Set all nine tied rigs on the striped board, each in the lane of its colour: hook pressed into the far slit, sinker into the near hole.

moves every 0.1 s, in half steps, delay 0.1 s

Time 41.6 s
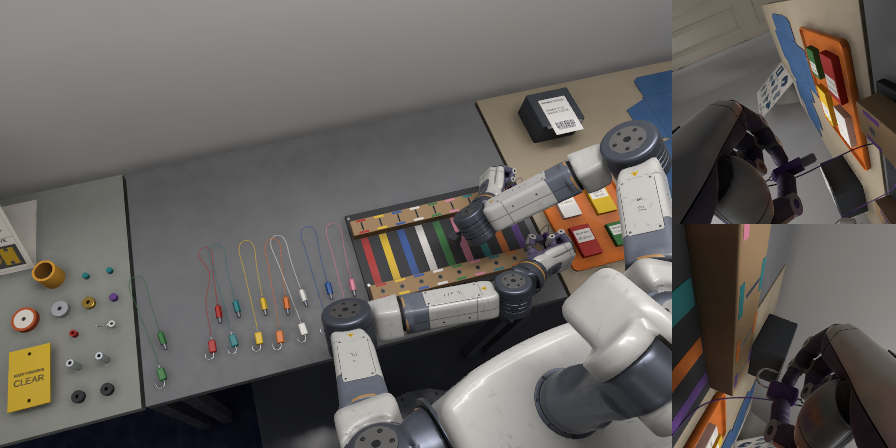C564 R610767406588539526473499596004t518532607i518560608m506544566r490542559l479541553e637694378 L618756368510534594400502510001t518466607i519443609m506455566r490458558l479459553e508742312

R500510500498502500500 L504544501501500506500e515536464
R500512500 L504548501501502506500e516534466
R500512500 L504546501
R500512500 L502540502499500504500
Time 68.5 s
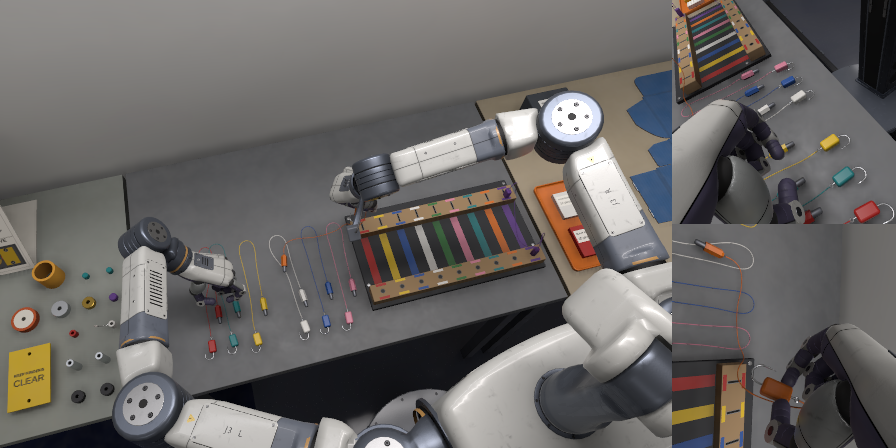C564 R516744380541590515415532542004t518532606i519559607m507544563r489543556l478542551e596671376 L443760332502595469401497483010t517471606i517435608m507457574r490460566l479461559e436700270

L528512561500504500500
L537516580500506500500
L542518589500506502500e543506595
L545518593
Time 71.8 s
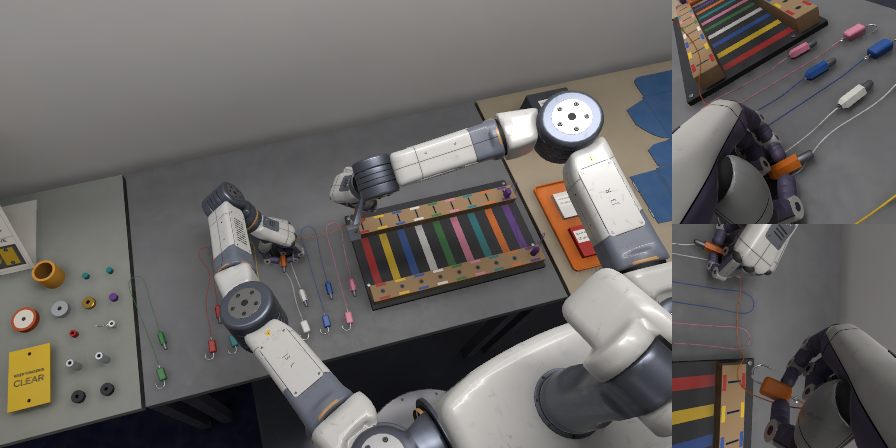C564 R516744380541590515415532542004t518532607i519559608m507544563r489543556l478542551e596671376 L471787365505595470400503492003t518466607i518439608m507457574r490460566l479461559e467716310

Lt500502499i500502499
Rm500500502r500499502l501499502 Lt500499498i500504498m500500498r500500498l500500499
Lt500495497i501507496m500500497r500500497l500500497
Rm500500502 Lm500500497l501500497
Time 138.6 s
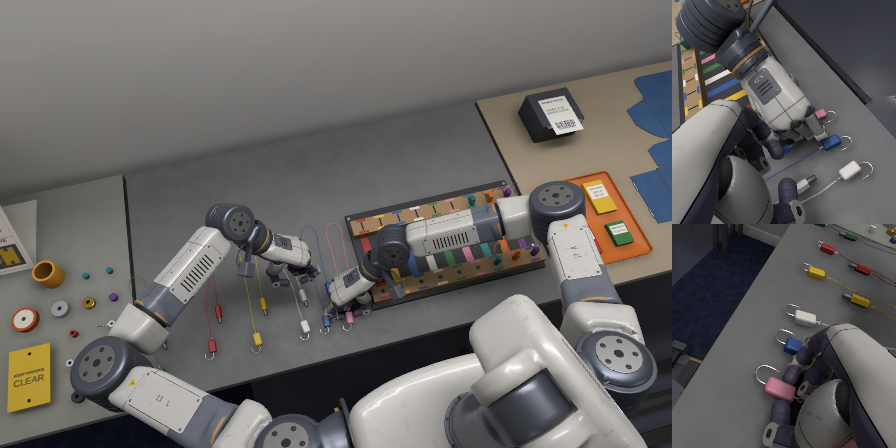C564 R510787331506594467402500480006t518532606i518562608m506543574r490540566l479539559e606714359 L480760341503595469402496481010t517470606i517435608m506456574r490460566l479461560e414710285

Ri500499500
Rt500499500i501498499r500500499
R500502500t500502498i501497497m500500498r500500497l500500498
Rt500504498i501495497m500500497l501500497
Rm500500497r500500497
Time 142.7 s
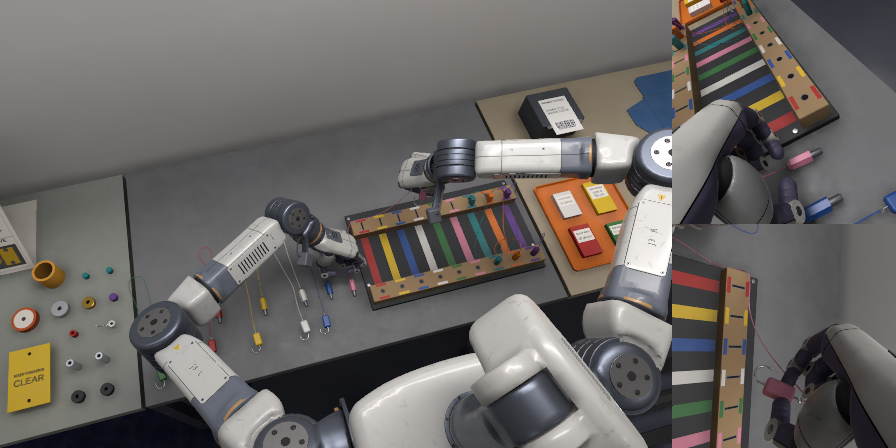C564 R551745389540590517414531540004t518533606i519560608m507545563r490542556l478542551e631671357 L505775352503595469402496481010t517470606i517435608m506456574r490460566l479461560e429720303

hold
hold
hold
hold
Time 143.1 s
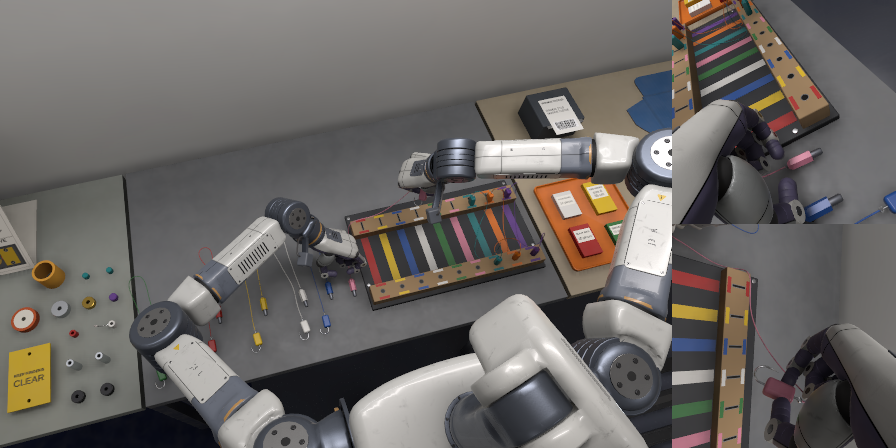C564 R551745389540590517414531540004t518533606i519560608m507545563r490542556l478542551e631671357 L505774352503595469402496481010t517470606i517435608m506456574r490460566l479461560e429720303

L502504500502498498500t500498500i500503500
L506508499501498494500t500498499i500503499m500500499
L511514494503496490500t500499500i500501500m499500500
L515520494504496485500t500498499i500502499m500500499r500500499
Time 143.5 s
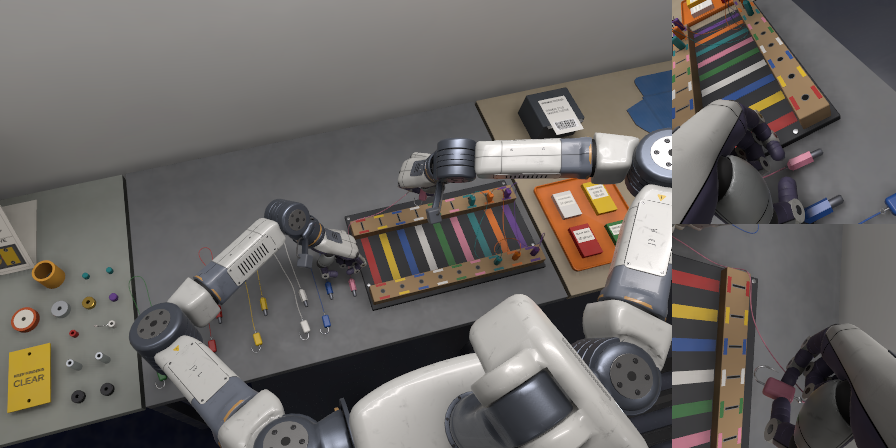C564 R551745389540590517414531540004t518533606i519560608m507545563r490542556l478542551e631671357 L506775352504595469402498481007t517469606i518437608m506456574r490460566l479461560e429721302

L517526492504494483500t500501500i500501500m500500501r499500500
L519530491504494481500t500499500i500503499m501500500r500500499
L517530494504496483500t500500501i500500501m500500501r500500501
L512530496504496487500
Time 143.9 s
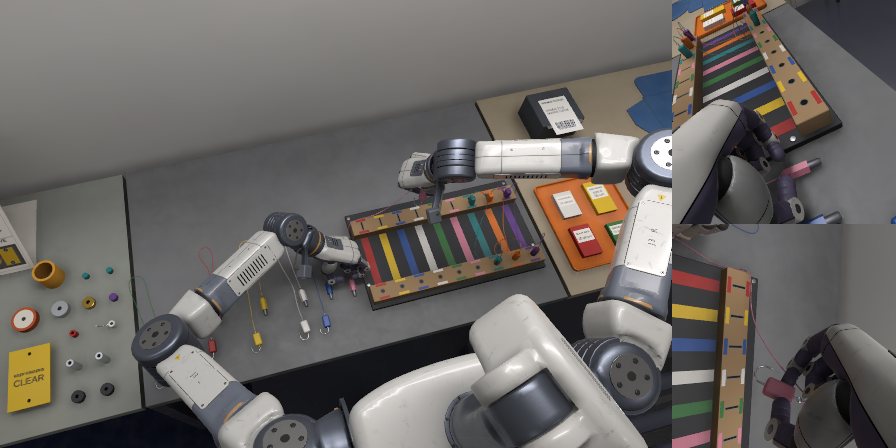C564 R551745389540590517414531540004t518533606i519560608m507545563r490542556l478542551e631671357 L510780351516595472403510477006t517468606i518438607m506457574r490460566l478461560e429726298

L506526497i500499500
L502524498
L500518500
L500512500
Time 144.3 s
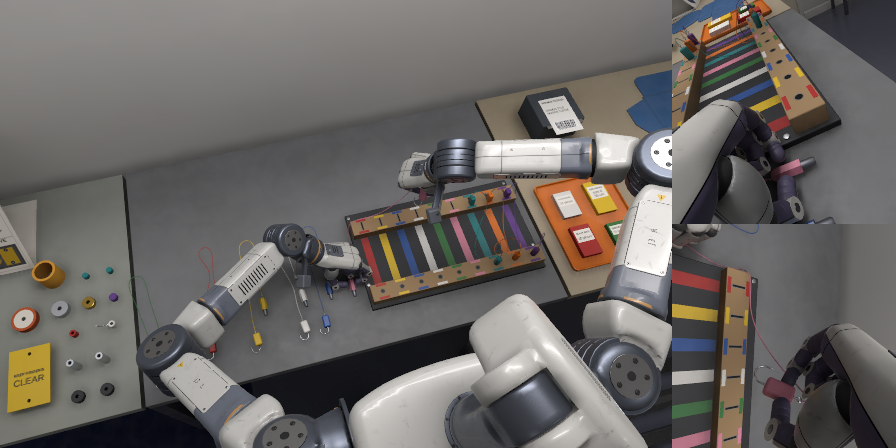C564 R551745389540590517414531540004t518533606i519560608m507545563r490542556l478542551e631671357 L512785350522594474404515476006t517468607i518438608m506457574r490460567l479461560e430730295

Lr500500499
Lt500501500
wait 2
Lt500496500i500505500
hold
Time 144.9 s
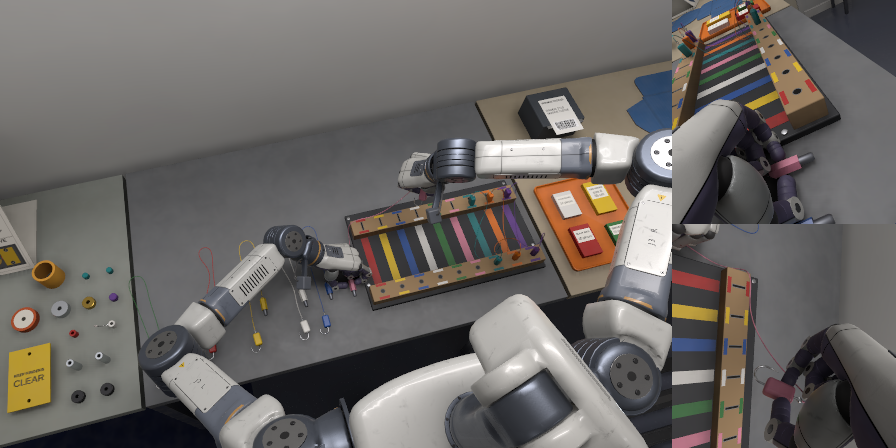C564 R551745389540590517414531540004t518533606i519560608m507545563r490542556l478542551e631671357 L512787350522594474404515476006t518468606i518438607m506457575r490460566l479461560e431731295

hold
Lt500502500i500501500
Lt500500499i500502499m500500499l500500499
Lt501498498i501503498m500500497r500500497l501499498
Ll501500497
Lt500497499i500504499m500500497r500500497l501500497
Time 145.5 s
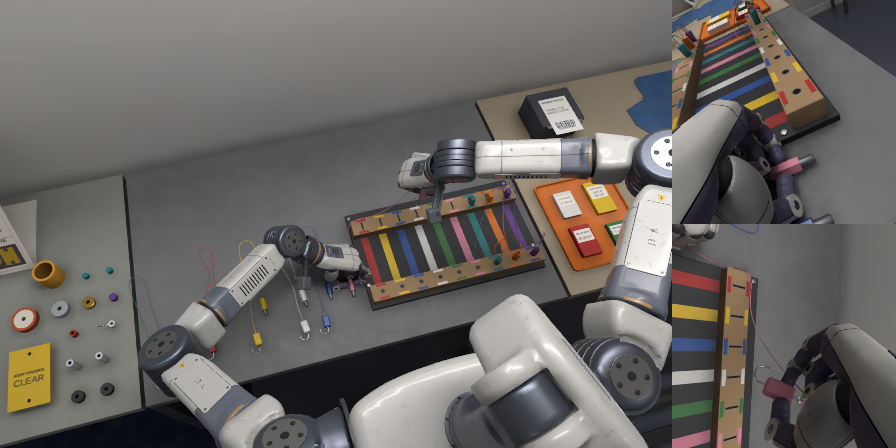C564 R551745389540590517414531540004t518533606i519560608m507545563r490542556l478542551e631671357 L512787350522594474404515476002t518466605i518442607m506457573r490460565l479461559e431731295

Lt500496499m500500497r500500497
Li501505498m500500497r500500497l500499498
L500500500t500495498i501506497m500500497r500500497l500499498
L500498500t500494498m500500497r500499497l500499498
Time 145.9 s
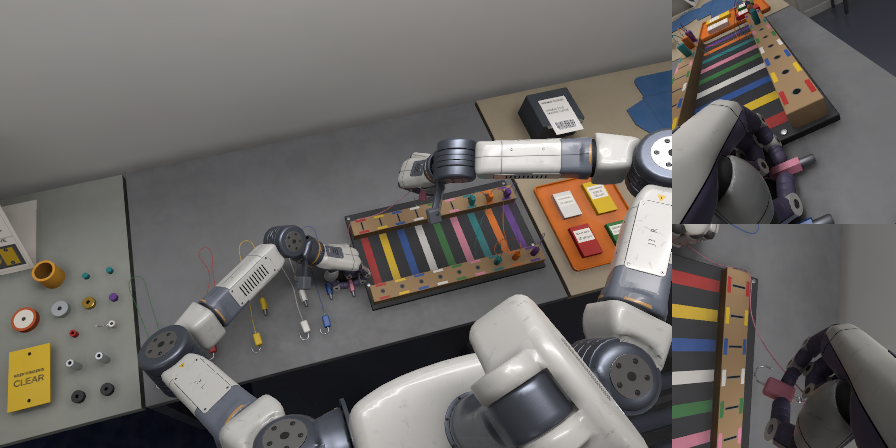C564 R551745389540590517414531540004t518533606i519560608m507545563r490542556l478542551e631671357 L512787350522594474404515476001t518465605i518442608m506456569r490460561l479461555e431731295

L500490500m500500497l500499498
L500478500t500495498m500500497r500499498l500499498e491486505
R502500502502500500500 L502464498502500500500t500498499i501504498m500499498
R508500503504502497500 L501450496506500501500t500498500i501503499r500498499
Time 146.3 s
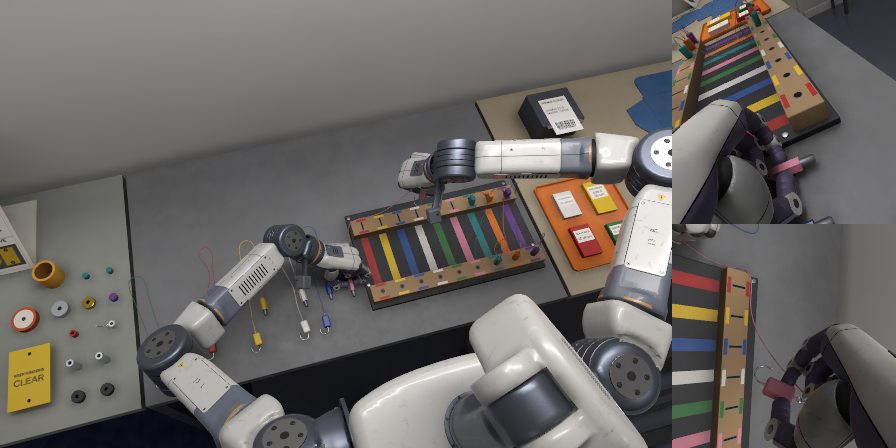C564 R551745389540590517414531540004t518533606i519560608m507545563r490542556l478542551e631671357 L512785350522594474404515476001t518465606i518442608m506456565r490459558l478459553e430730295

R519500506507506495500 L505440493514502502500m500500501r500499501l500500501
R532500510513512492500 L511434489520502501500i500503498m500500502
R540502513519516489500e509492495 L522438483529504502500
R544506514521518489500e507492495 L537442477535504505500
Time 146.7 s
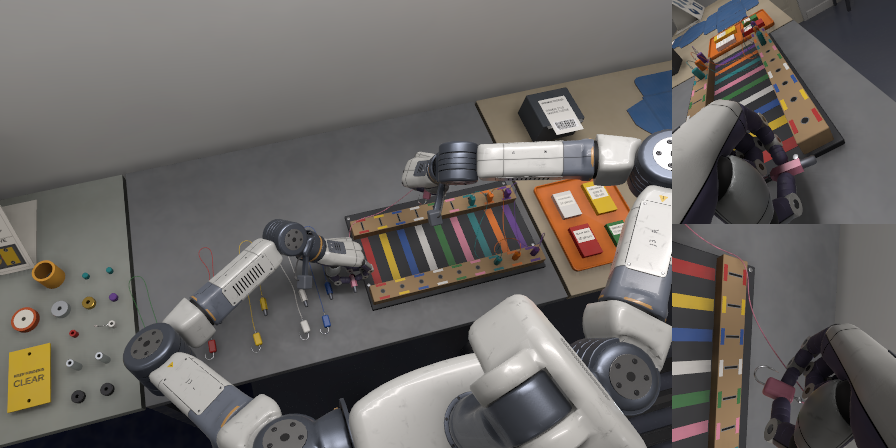C564 R555745391544588520416531545004t518533606i519560608m507545563r490542556l478542551e632671356 L513774349520596482404516478001t518466607i519442608m506456565r490458558l478459553e426725294

R542512515522518487500 L549448471537504507500
R540518513522520487500 L558454468537504505500
R534522512524520485500 L566454467539504505500
R530524510524520485500 L570456464539504505500
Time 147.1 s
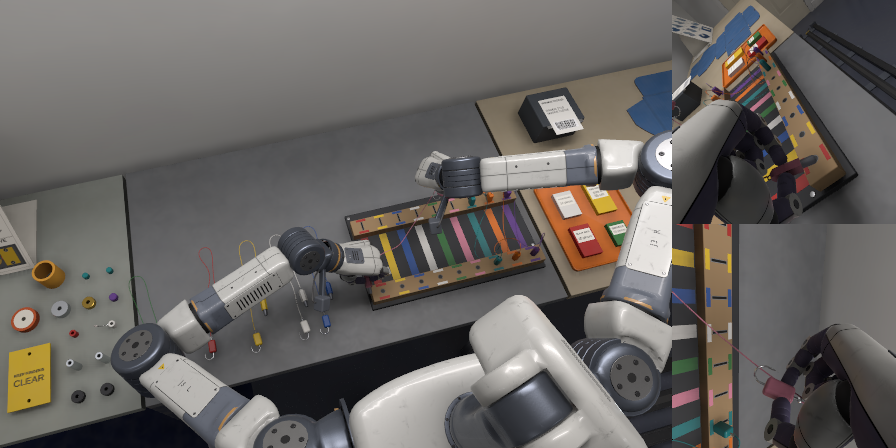C564 R564747394554580526426530560004t518533606i519560608m507545563r490542556l478542551e633671356 L521763345516598506403517485002t518466607i518442608m506456566r490458559l478459553e423721294

R527526508524520487500 L570456464539504505500
R525526509524520487500 L572454464539504505500
R523524509524520487500 L572458468539504505500
R519522508524520485500 L575460472541504505500
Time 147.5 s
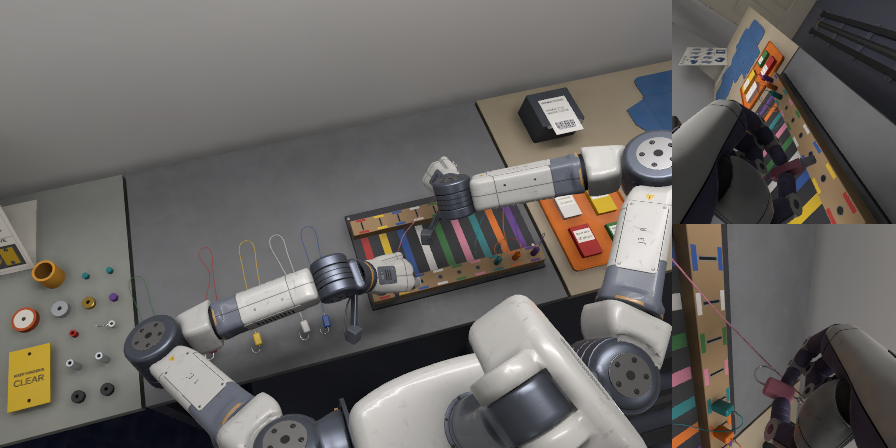C564 R570751396565570530438525575004t518533606i519560608m507545563r490542556l478542551e629674358 L535754338513594532402516492002t518466607i518442608m506456566r490458559l478459553e428724298

R515522506522520485500 L575468486541502505500
R511520505522520485500 L575476502541502505500
R508518503524520487500e450520517 L576492522539504505500
R506518501524520487500 L578504542541504507500
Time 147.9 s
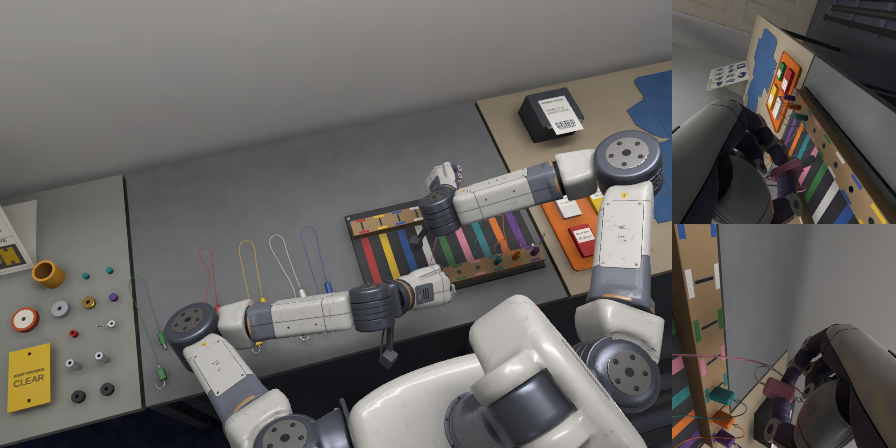C564 R574755397576558531452518586004t518533606i519560608m507545563r490542556l478542551e621679362 L550747336511582557401514499002t518466607i518442608m506456566r490458559l478459553e442732306

R506518503524520487500 L578514556541504507500t500496498e577524530
R506518503522518487500 L577520560539504505500e572524527
R508520503520516487500 L577524560539504505500t500495497i501504498m500500499r499499499l501500499e569522519
R506524503515514490500 L574526557541504505500i501505497m500500498r499499498
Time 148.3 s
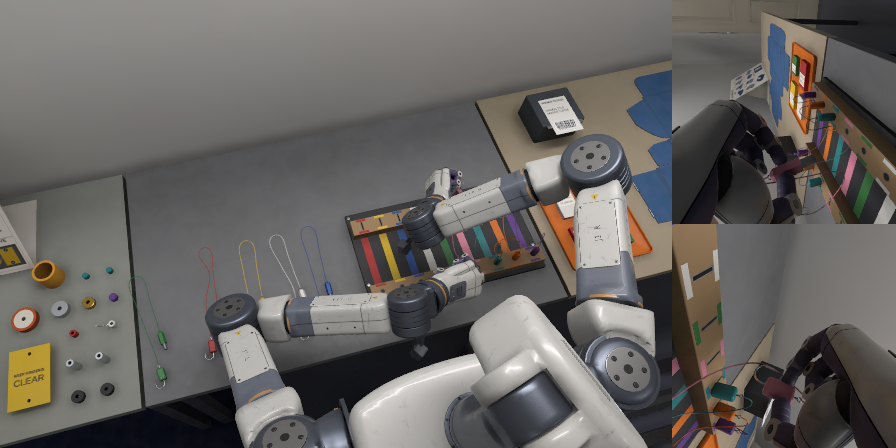C564 R576758398584546528465506594004t518533606i519560608m507545563r490542556l478542551e611685364 L566748347510564576401510505001t518465606i518442608m506456566r490458559l478459553e458736312

R506530501511510492500 L569530549539504505500t500494497i501506497m500499497
R504532501 L558530541535504505500l500499499
R502530502502502500500 L542528529527502505500r500499499
R500524500e488514500 L529522518519502504500
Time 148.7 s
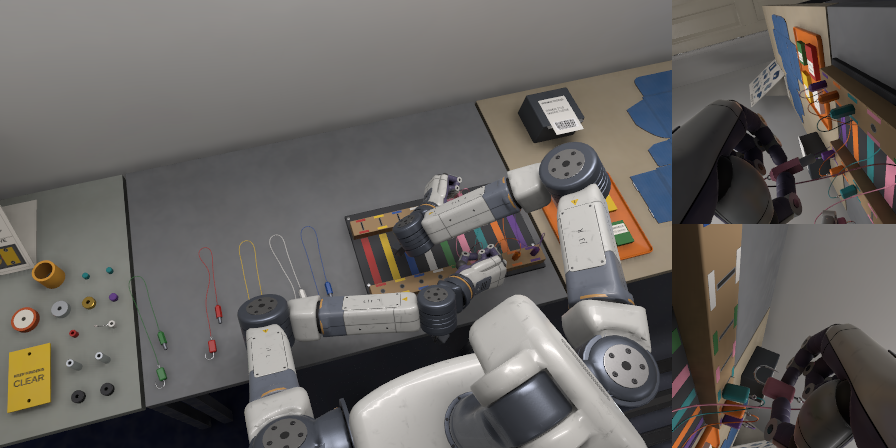C564 R577763398589539526472500596004t518533606i519560608m507545563r490542556l478542551e605691364 L580752357510542590400504509001t518465606i518442608m506455563r490457557l478459552e470741313

R500516500e490508499 L515512508510502501500t500495498i501505498
Rt500504499i501493496r500501499e498500500 L504506503t500497499i500503499
Lt500498499m500501502r500501501l500501501
Lr500501502
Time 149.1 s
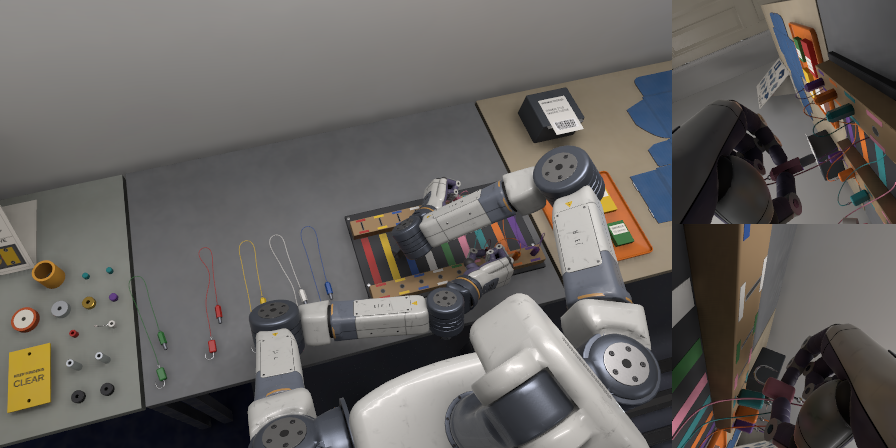C564 R577767398589539525473500596004t518533606i518560608m507545563r490542556l478542551e604693364 L584755360510534593401502510001t518465606i518442608m506455563r490457556l478458551e474743311

L500498500m500501503r500501502l501501502
hold
hold
hold
hold
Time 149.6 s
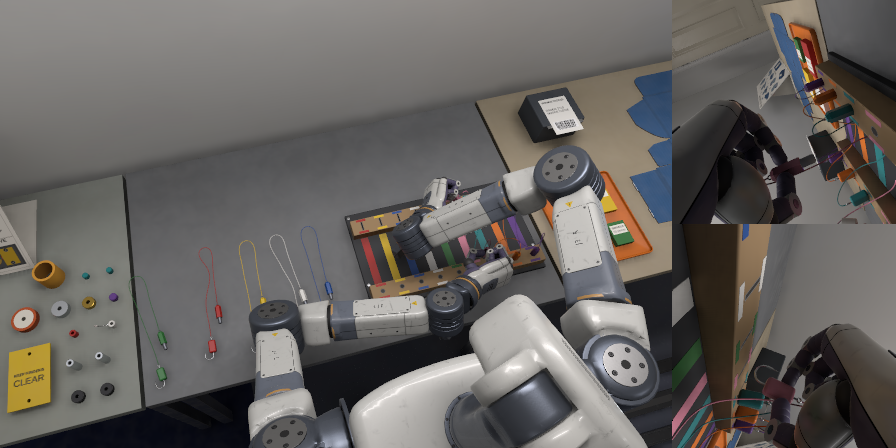C564 R577767398588539525473500596004t518533606i518559608m507545563r490543556l478542551e604693364 L584755360510534593401502510001t518465606i518442608m506456566r490458559l479459553e474744312

hold
R500502498 L500506500500500502500
R500504498 L502516500
R500506500498502498500 L504530499501500504500
R502506500496502499500 L504540499501500504500
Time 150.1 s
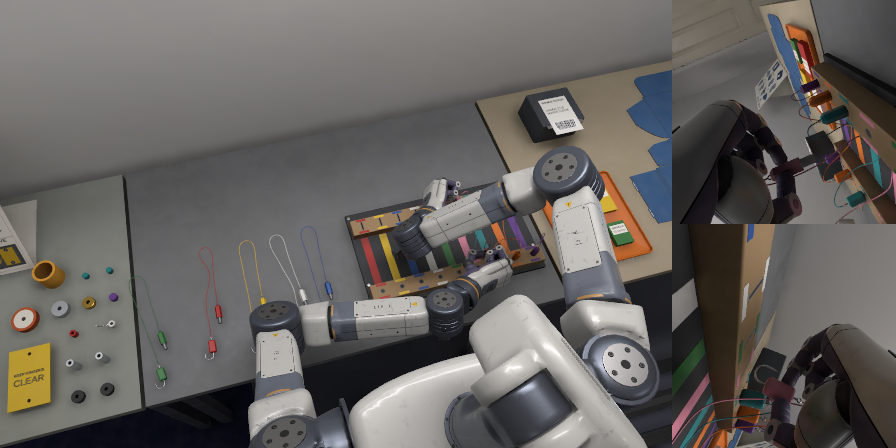C564 R577767398589539525473500596004t518533606i518559608m507545563r490543556l478542551e604693364 L584757360510534593401501510001t518465606i518442608m506456566r490458559l479459553e474744311

R502508500494502499500 L504546499501500504500
R500508500494502499500 L504546499501500504500
R500508502496502499500 L502542500501500504500
R498508500498502498500 L500534500
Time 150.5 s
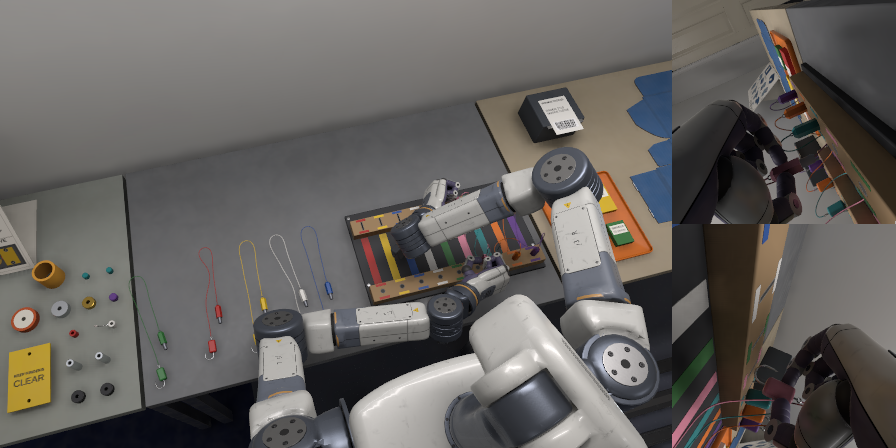C564 R577769398589539522474504597004t518533606i518559608m507545563r490543556l478542551e604694364 L585766360509534594401498510001t518465606i518442608m506456566r490458559l479459553e475747308

R500508500 L500524500e501504496
R500506500 L500516500
R500504500 L500510500
R500504500 L500508500
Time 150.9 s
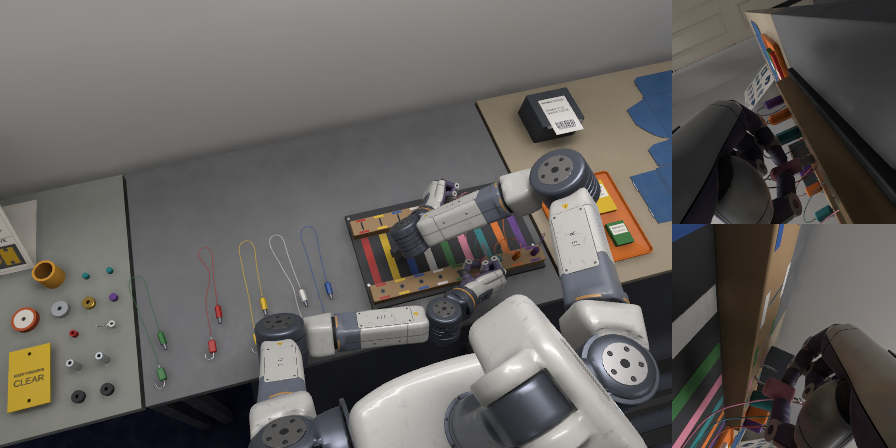C564 R578770398590538521475505597004t518533606i518559608m507545563r490543556l478542551e603695364 L585770360508534594401498510001t518465606i518442608m506456566r490458559l479459553e476748307

hold
hold
L500502500
hold
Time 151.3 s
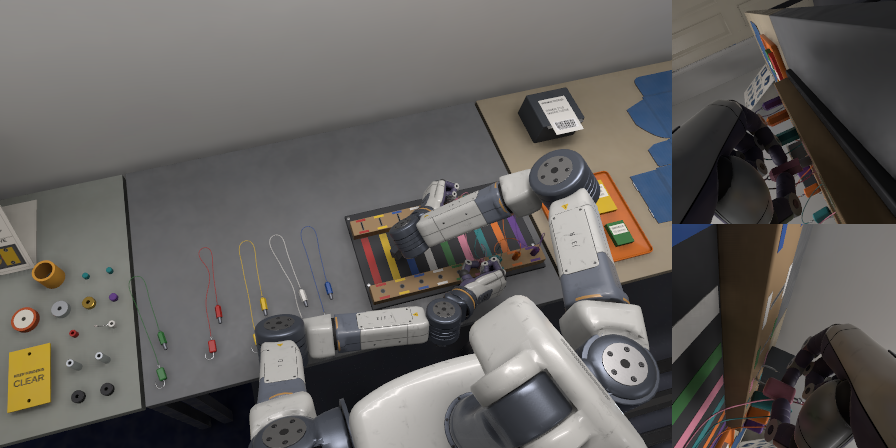C564 R577770398590539521475505597004t518533606i518559608m507545563r490543556l478542551e603695364 L585771360508534594401498510001t517465606i518442608m506456566r490458559l479459553e476749306

hold
hold
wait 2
Li501503497r500500501
Rt500509496i502490495m500500501r500500501 Lt501495498i501506496
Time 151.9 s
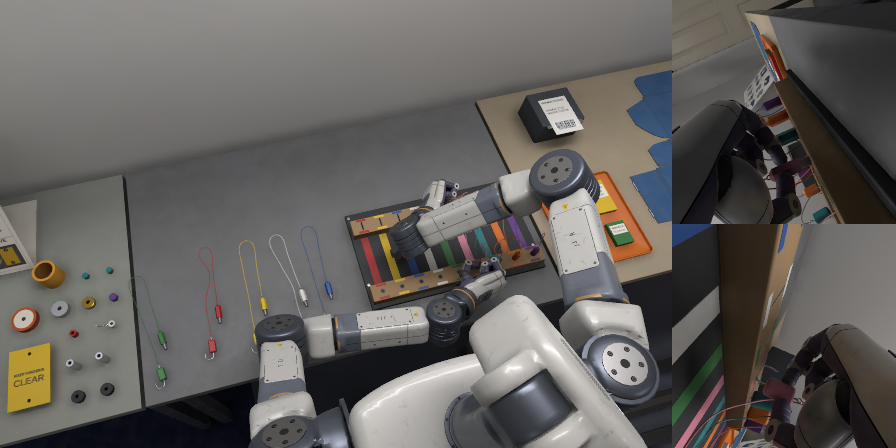C564 R577770398590539521475505597004t518533606i518559608m507545563r490543556l478542551e603695364 L585771360508534594401498510001t517465606i518442608m506456566r490458559l479459553e476749306

Rt502517490i504482489m500499502r500500502l500499501 Lt502491496i502510494r500500499
Rt503524484i506476482m500499501l500500501 Lt502488494i503512493m500499499l500500499
Rm500500499r499500500 Lm500499498r500499498l500499498
Rt503525484i506475481l500501499 Lt502486493i501515490m500499498r500499498
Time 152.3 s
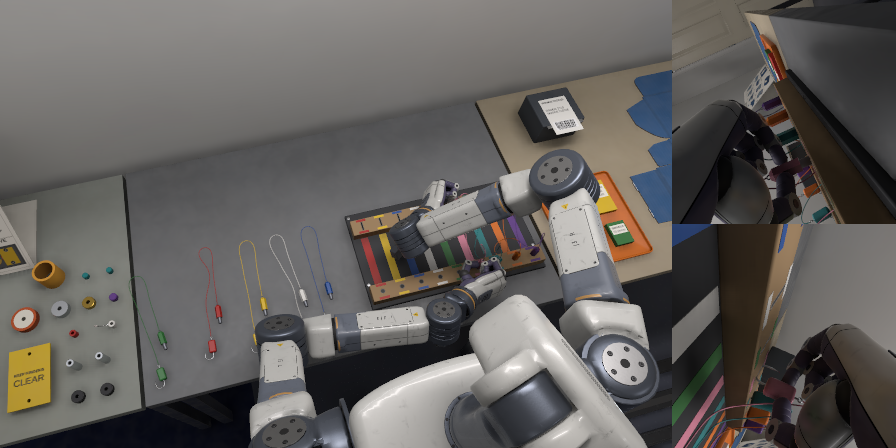C564 R578770398590539521475505597003t518534606i518559608m507544565r490543557l478541552e603695364 L585771360509534594401498510001t518465606i521442608m506456566r490458559l479459553e476749306

Rr500500499 L496504501500500502500t502483490i495517487m500500498r500499498
R498502498 Lt504480488i498519486l500500499
Lt504482489i502516489m500500498r500500499
Lt504487493i502512493r500499498
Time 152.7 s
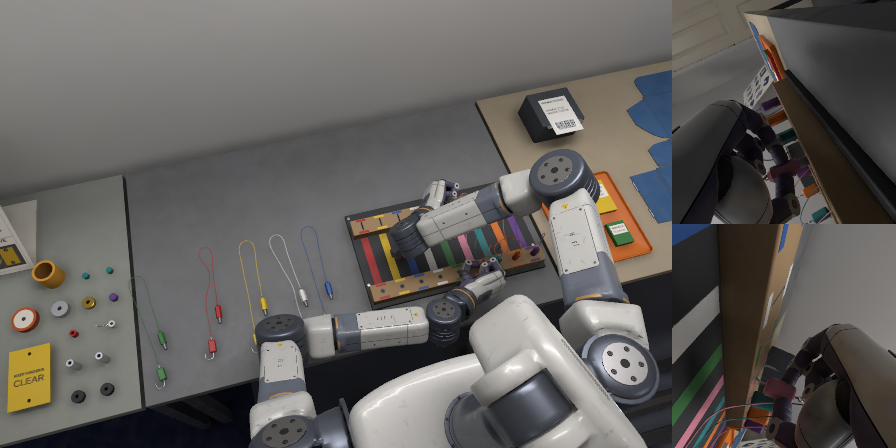C564 R578771398590538521475504597003t517534606i518559608m507545563r490543556l478542551e603696364 L585772360508534594401497510001t517465606i519443607m506455564r490457557l478458551e476749306

R498504500 Lr500500499
R498506500
R498510500 L502502500t504484491i503514492
R500514500 L502506500t504481489i504516490
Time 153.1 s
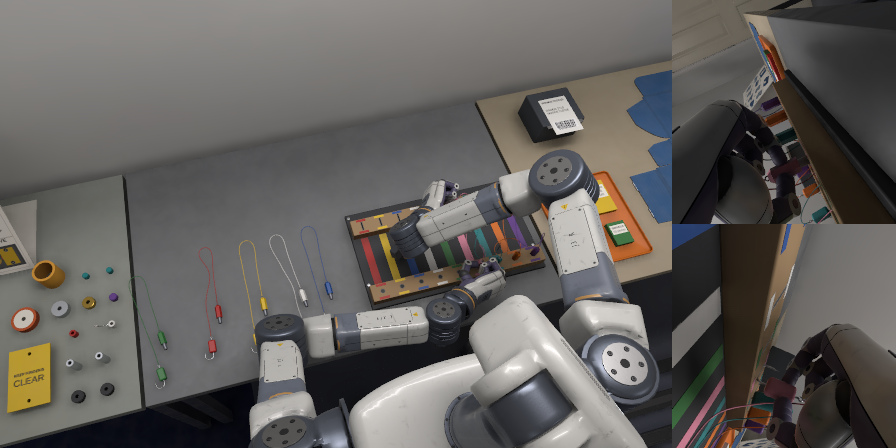C564 R577771398590538521475504597003t517534606i518559608m507545563r490543556l478542551e603696364 L585771360508534594401497510001t517465607i519443607m506455562r490457555l478458551e476749307

R500516500 L500508500t504479486i504518487
R500520500 L500512500t505476484i505520485
R502524500 L500514502t505474481i505522483
R502526502 L500514502i506523483
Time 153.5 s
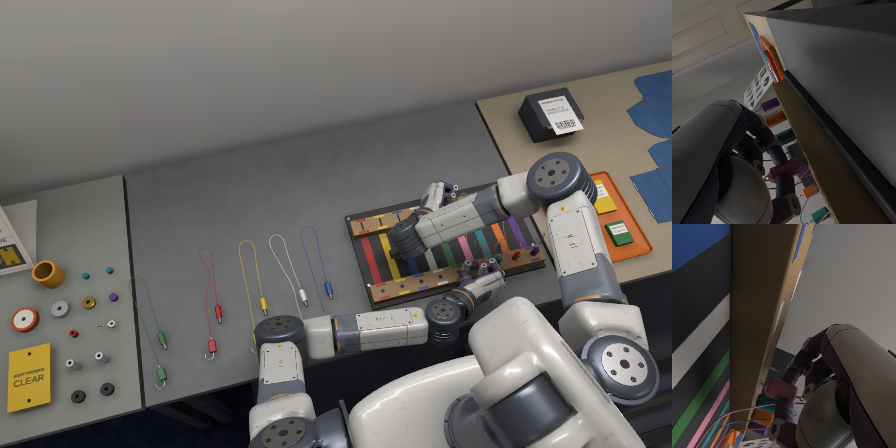C564 R577772398590538521476504597002t515535605i518559608m507545563r490543556l478542551e602697364 L585772360509533594401497510001t517465607i519443607m506455562r490457556l478458551e476749306

R504526501 L500514502t506474481
R504526501 L500516502
R506528499 L501520504
R506528499 L499522504
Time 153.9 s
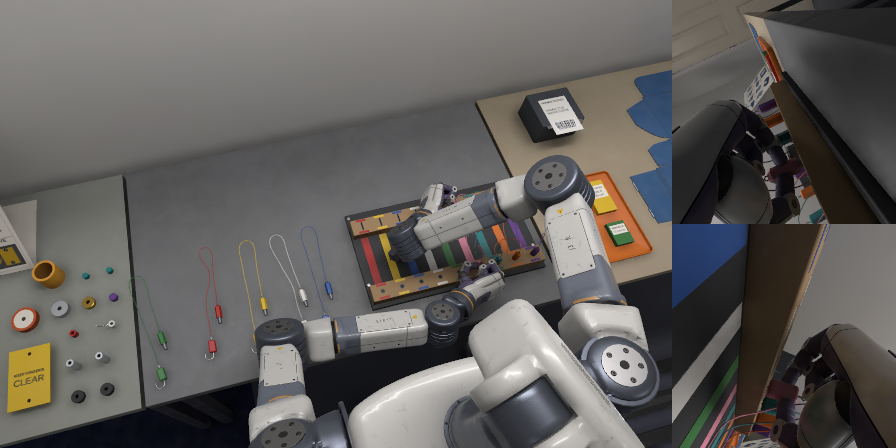C564 R577774398590538521476503597002t514535605i518560608m507545563r490543556l478542551e602699364 L585773360509533594401497510001t516465607i518443608m506455562r490457556l478458551e476750305

L499522504
R506524497 L499520504
hold
R508524497 L499520504
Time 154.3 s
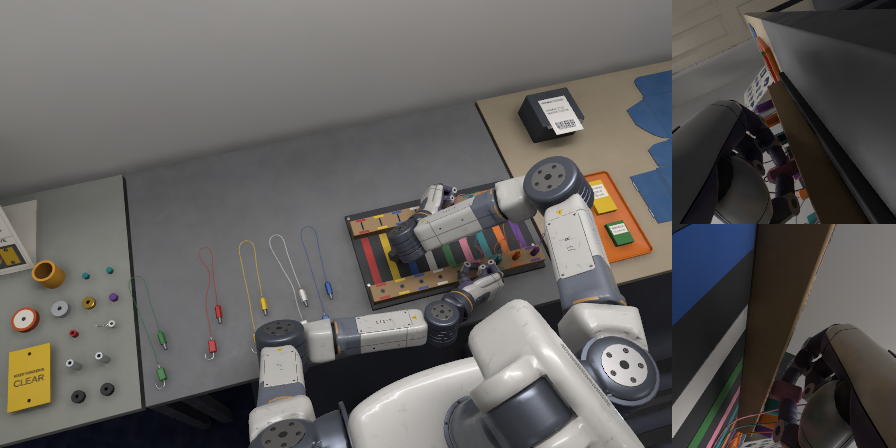C564 R577775398590539522476502597002t513535605i518560608m507545563r490543556l478542551e602699364 L585774360509533594401497510001t516465607i518443608m506455562r490457556l478458551e476750305

hold
L498520502
hold
R506522497
Rt508521487i506476483 Lt506476483i505521484
R506520497t503510495i502488494 L498518502t503488493i502511494
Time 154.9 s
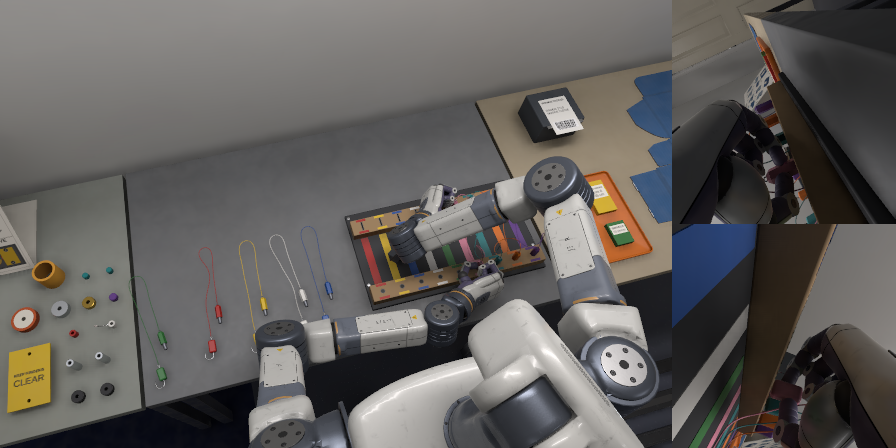C564 R577775398590539522476502597002t512536605i518560608m507545563r490543556l478542551e602699364 L585774360509533594401498510000t516464607i518443608m506455562r490457556l478458551e476750305

R508518497t500499500i500499500 L498516502t500501500i500500501
R508512497t500497500i500502500 L498512502t501503500i500498500
R508502499t501495502i500503500 L497504504t501505501i499495500
R506496497t502492502i499505499m500499504r500498502l500499501e500486502 L497494506t501507501i499493499m500501504r500501502l500501501
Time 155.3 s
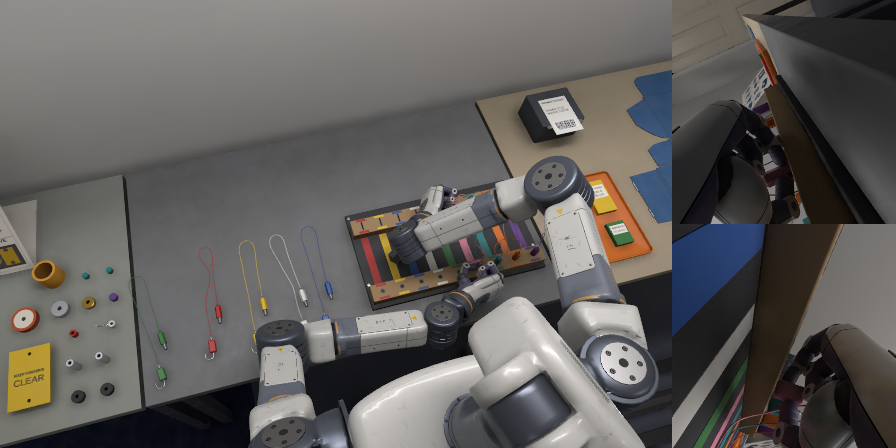C564 R577775397589539522475504597005t512534605i518563608m507545563r490543556l478542551e602700364 L585776360509534594401497510004t516467607i518441608m506455562r490457556l478458551e476751305

R502490498t504495501i500505499m500500506r500499504l501498505 L498490500t501504500i499493500m500501506r500502506l501502505
R494484499t504498500m500500506r500499503l500499503 L499488490t501501499i499497500m500500507r500501505l500501504
R485480496t503500500i500501500m500500506r500499506l501499505 L498484484t501499499m500500506r500501503l500501503
R479472495498498500500i500499500m500499505l501499504 L495472478498500500500i500501500m500500505r500502504l500500502
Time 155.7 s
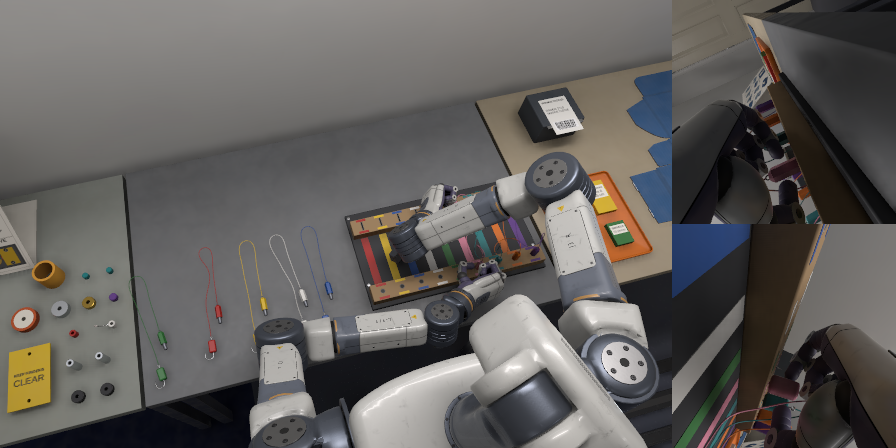C564 R577773397590539521475505597013t516528606i518568607m507544570r490541560l478540555e602697364 L585774359509534594401497510011t517472607i517434608m506456569r490459561l478460555e476750305

R477462495496496503500i500498500r500500504 L493458475496498499500m500501504
R477450495493494505500r500500502l500500502 L480442472492498499500t500499500l501500502
R481442494489492508500r500500502l500500501 L466434472488496500500r500500502e469472522
R481434494485488510500 L448430471484496500500l500500502e457464524
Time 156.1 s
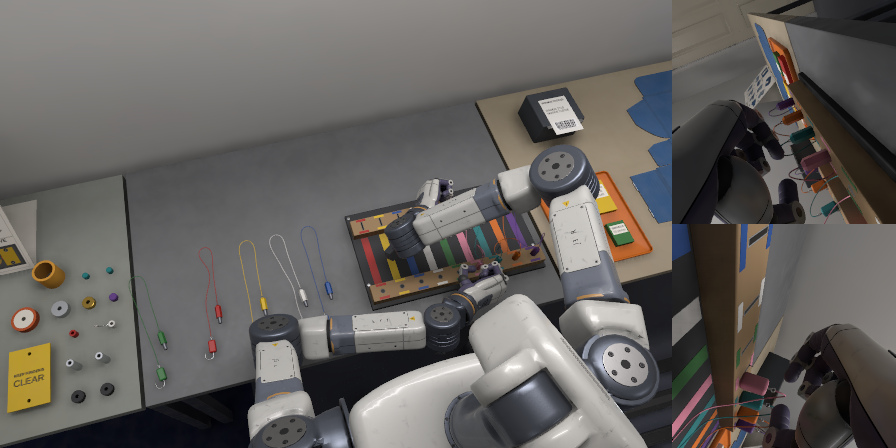C564 R572765396588542523472507596012t517528606i518566607m507543574r490540565l478539559e602693365 L582764354508538592400498509010t517471607i517435608m506457574r490461564l478460557e473748306

R479430493481484511500 L435430468480496499500r500499501l500500502e448464519
R479434493481484511500 L433434469480496499500e445468513
R479440493483486510500 L438442470482496498500e453470508
R483454494487490508500 L451456478486496500500
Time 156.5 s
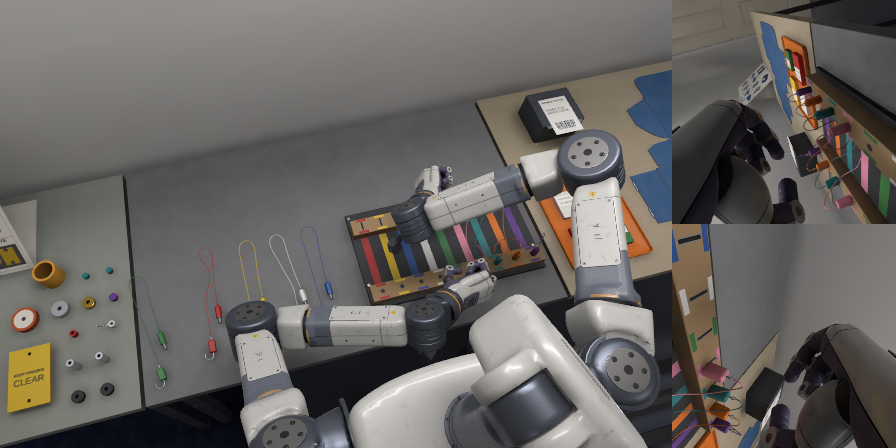C564 R568752394582551526461516591012t517528606i518566607m507543574r490540566l478539559e609682364 L569751347506549587400500507009t517470607i517435608m506457574r490460566l478460559e463741310

R490470497493494505500m500500501 L466472486490496499500
R494486501496496503500 L481486492
hold
R500500500
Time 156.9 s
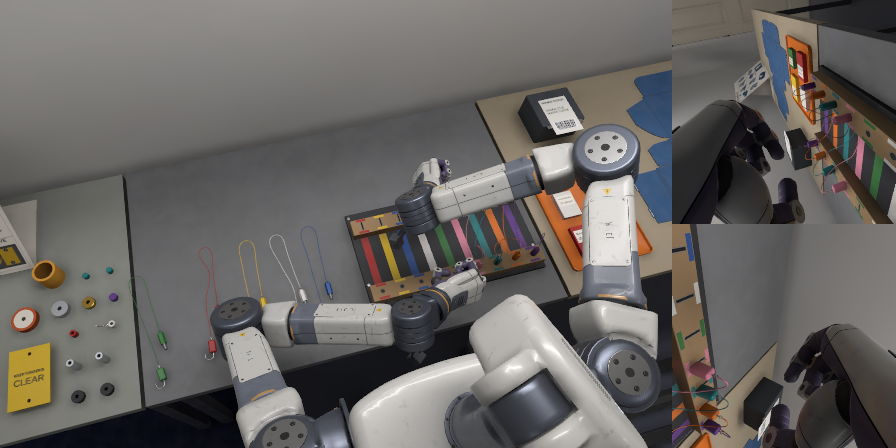C564 R566746394579555527457519588012t517528606i518566607m507543574r490540566l478539559e612677363 L563746344505554584400501505009t517470607i517435608m506457574r490460566l478460559e458738311

hold
hold
R500500500 B500502502
B500511511
B500526525
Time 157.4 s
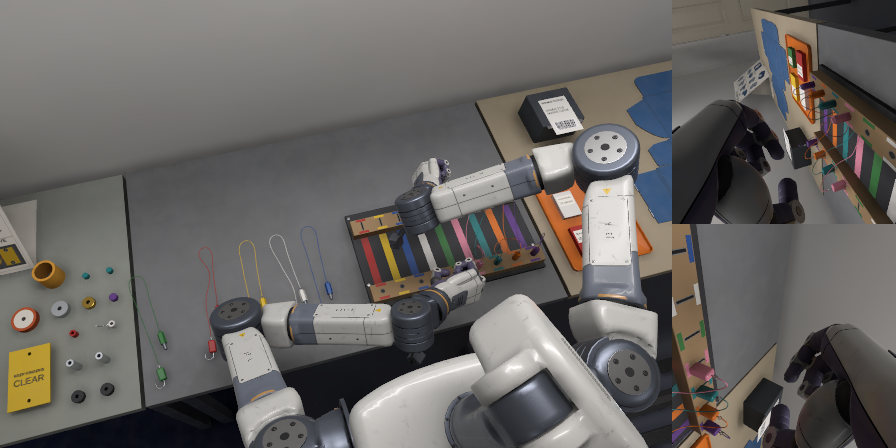C564 R565746394579555527456519588012t517528606i518566607m507543574r490540566l478539559e612677363 L562746344504554584400501505009t517470607i517435608m506457574r490460566l478460559e457738311

B500541540
B502551550
B504555554
B506553552
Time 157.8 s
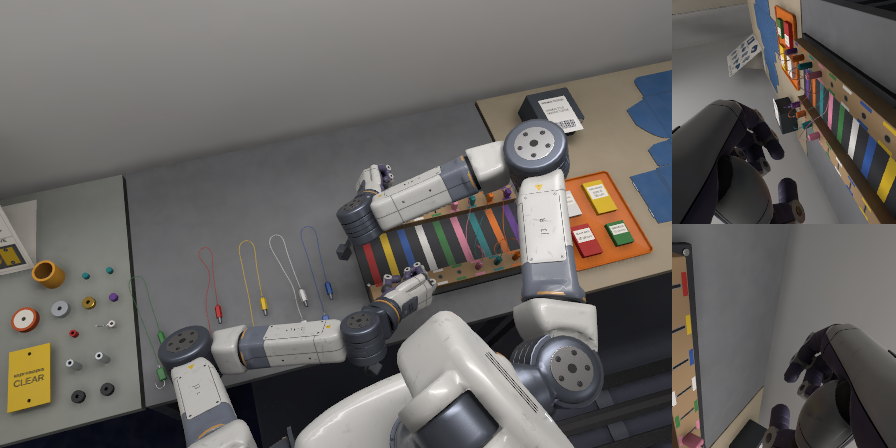C564 R528746390575555537446519582012t517528606i518566607m507543574r490540566l478539559e584677366 L532746341494554584400501492009t517470607i517435608m506457574r490460566l478460559e436738297

B507545545
L506500501 B506533534
B504518519
hold
